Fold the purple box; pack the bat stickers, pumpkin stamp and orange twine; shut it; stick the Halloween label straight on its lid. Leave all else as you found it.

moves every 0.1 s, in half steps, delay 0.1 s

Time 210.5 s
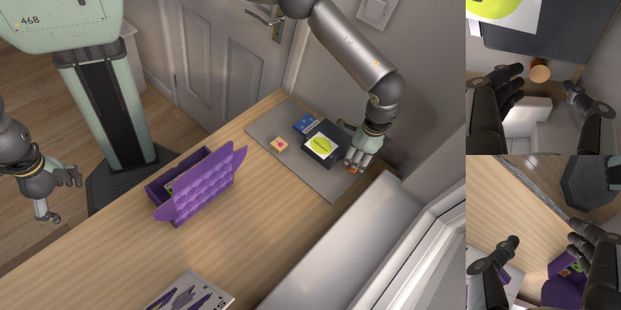C555 R410661328500600500504500600072t500454645i523544647m500544647r477544647e343558322 L609685377516599505561486578056t500537645i523463646m500464647r477463647e543583418

hold
hold
hold
hold
L496496501
L493494502
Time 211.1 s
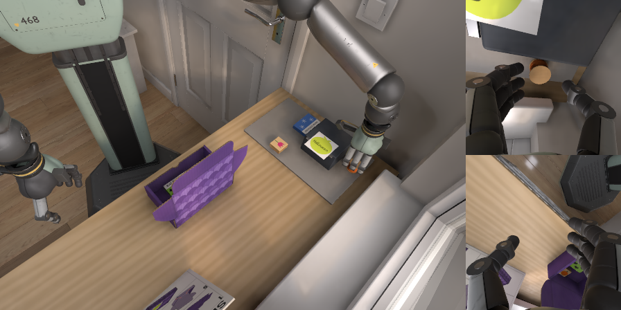C555 R410660328500600500504500600072t500454645i523544647m500544647r477544647e343558322 L609685377517598504561486578056t500538645i523464647m500464646r477463647e543584418

hold
hold
hold
L495522503
L492544506
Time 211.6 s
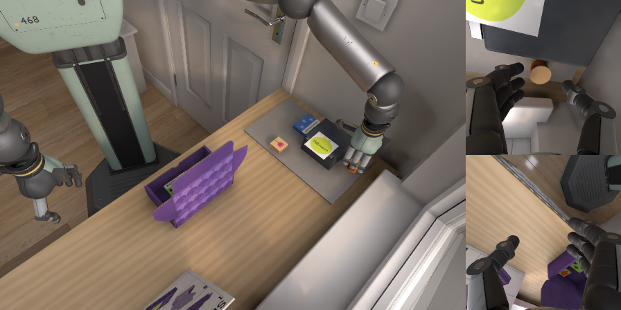C555 R409660328500600500504500600072t500454645i523544647m500544647r477544647e343558322 L608685377517598504561486578056t500538645i523464647m500464646r477463647e543584419

L494544506
L497532503
L495516503
L496502501500502500500
hold
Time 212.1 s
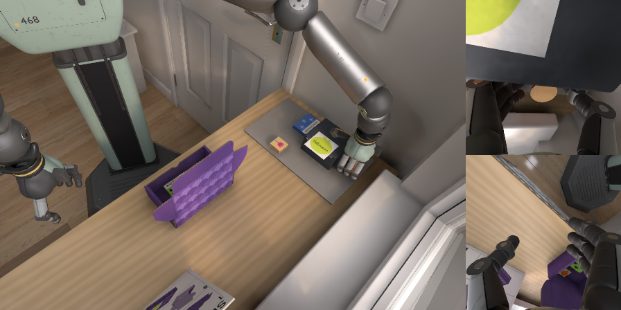C555 R410660328500600500504500600072t500454645i523544647m500544647r477544647e343558322 L608695378517599504561486578056t500538645i523464646m500464646r477463647e542590416

Lt500498500i500502500m500502500r500502500
Lt500495500i500505500m500505500r500505500
hold
Lt500495500i500505500m500505500r500505500
Lt500495500i500505500m500505500r500505500
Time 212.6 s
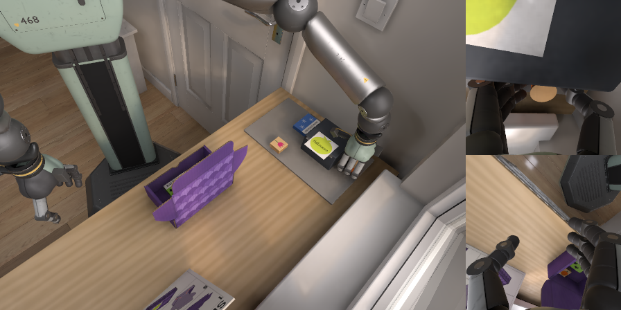C555 R410660328500600500504500600072t500454645i523544647m500544647r477544647e343558322 L608695378517599504562486577049t500534645i523468647m500468646r477467647e541590415

Lt500495500i500505500m500505500r500505500
Lt500495500i500505500m500505500r500505500
Lt500495500i500505500m500505500r500505500
Lt500495500i500505500m500505500r500505500
Lt500495500i500505500m500505500r500505500
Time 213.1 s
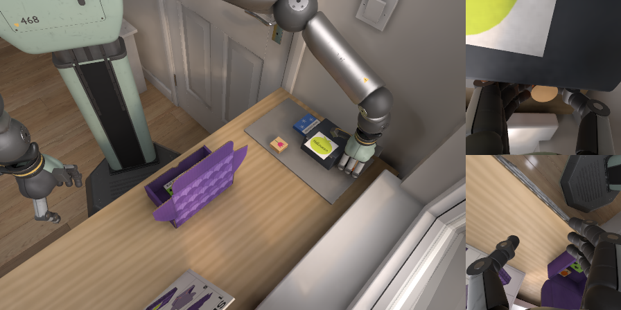C555 R410660328500600500504500600072t500454645i523544647m500544647r477544647e343558322 L608695378517599504562486577036t500528645i523474647m500474647r477474647e541590415

Lt500500499i500505500m500499500r500505500
Lt500501500i500505500m500499500r500505500
Li500505500r500505500
Li500505500m500501500r500505500
Li500505500r500505500
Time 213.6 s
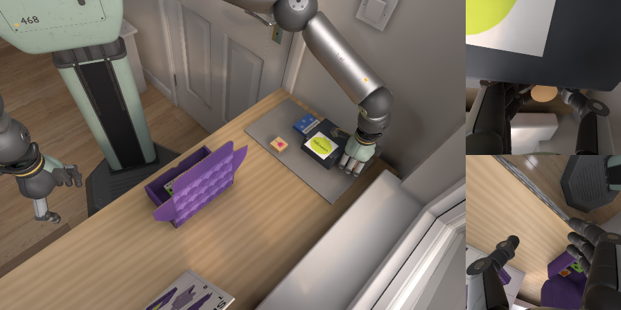C555 R410660328500600500504500600072t500454645i523544647m500544647r477544647e343558322 L608695378517599504562486577037t500528645i523481647m500474647r477481647e541590416

Li500505500r500505500
Li500505500r500501500
Li500505500
Li500505500
Li500505500
